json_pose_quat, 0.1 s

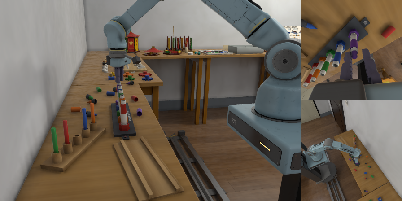R 554 -331 124, 1 1 -100, -49 -87 -1, 21. Base. Camera 589 703 361, -15 -94 -30, -99 16 0
{"arm": {"position": [0.554, -0.331, 0.124], "rotation": [0.006, -0.967, 0.254, -0.003], "gripper": 0.021}, "base": [0.000, 0.000, 0.000]}

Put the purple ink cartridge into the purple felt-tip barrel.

{"arm": {"position": [0.555, -0.331, 0.128]}}
